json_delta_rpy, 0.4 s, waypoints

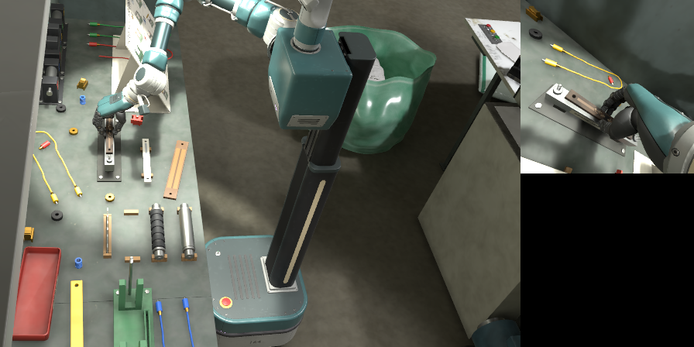R 543 -112 78, 3 -1 -100, 100 -2 3, 14, tips 15 33 124, 23 62 125, 7 62 126, -10 40 61, -21 39 55. Base. Camera 574 1259 1389, -25 -65 -72, -97 18 18

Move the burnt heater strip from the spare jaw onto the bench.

{"arm": {"position": {"x": -16.1, "y": -6.2, "z": 40.9}, "rotation": {"roll": 0.0, "pitch": 0.0, "yaw": -8.7}, "grip": 0.00, "thumb": {"thumb_x": 2.1, "thumb_y": 22.2, "thumb_z": -8.2}, "index": {"index_x": -1.6, "index_y": -13.4, "index_z": -4.7}, "middle": {"middle_x": -1.0, "middle_y": -13.4, "middle_z": -6.0}, "ring": {"ring_x": 0.0, "ring_y": 0.5, "ring_z": -3.0}, "little": {"little_x": 0.0, "little_y": 0.0, "little_z": -2.4}}}
